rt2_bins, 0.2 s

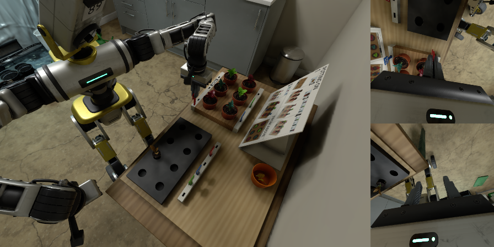R 403 -220 174, -34 3 -94, -6 -100 0, 54. L 307 293 214, 1 -1 -100, -96 -27 -1, 2. Base. Camera 702 -84 748, -46 38 -81, 64 77 0

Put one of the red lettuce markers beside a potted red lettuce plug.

0 128 128 128 128 128 128 131 107 159 117 128 128 128 255 128 128 128
